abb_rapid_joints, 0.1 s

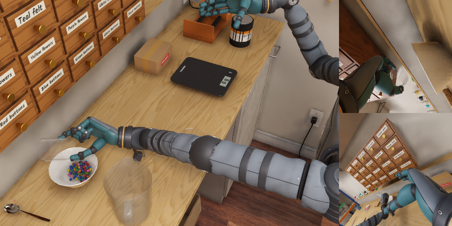R joints 30 49 16 112 -90 64 -120, 470 -217 372, 26 95 -19, 96 -23 14, 96, tips 15 -12 123, 21 106 124, 4 106 125, -13 107 122, -28 104 102. L joints 84 1 -144 38 -165 64 -127, 715 218 137, 46 89 -2, -87 45 -19, 38, tips 14 -11 125, 15 -82 126, 6 -45 63, -10 -43 56, -22 -42 50. Torso joints 736. Camera 179 647 883, 33 -63 -70, -89 -45 -1
T_ROB_R: MoveAbsJ [30.1,48.5,16.4,112.0,-90.1,63.7,-119.9], vmax, fine, tool0;
T_ROB_R: g_MoveTo 96.0;
T_ROB_R: Set_thumb [14.9,-12.0,123.1];
T_ROB_R: Set_index [21.1,105.6,124.2];
T_ROB_R: Set_middle [3.9,106.3,125.3];
T_ROB_R: Set_ring [-12.6,106.7,121.6];
T_ROB_R: Set_little [-28.2,104.3,102.2];
T_ROB_L: MoveAbsJ [84.1,0.7,-143.6,38.3,-165.1,64.1,-126.6], vmax, fine, tool0;
T_ROB_L: g_MoveTo 38.0;
T_ROB_L: Set_thumb [14.4,-10.5,124.5];
T_ROB_L: Set_index [15.2,-82.3,125.6];
T_ROB_L: Set_middle [6.3,-44.7,63.2];
T_ROB_L: Set_ring [-10.2,-43.0,56.1];
T_ROB_L: Set_little [-22.0,-42.0,50.5];
Set_torso [736.5];

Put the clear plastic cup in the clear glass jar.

T_ROB_R: MoveAbsJ [30.1,48.5,16.5,112.1,-90.1,63.7,-119.9], vmax, fine, tool0;
T_ROB_L: MoveAbsJ [91.3,4.6,-139.9,52.4,-161.5,67.7,-125.1], vmax, fine, tool0;
T_ROB_L: g_MoveTo 22.6;
T_ROB_L: Set_thumb [14.7,-28.4,122.6];
T_ROB_L: Set_index [16.5,-66.3,123.8];
T_ROB_L: Set_middle [6.3,-44.2,63.2];
T_ROB_L: Set_ring [-10.4,-43.2,56.1];
T_ROB_L: Set_little [-21.6,-42.0,50.3];
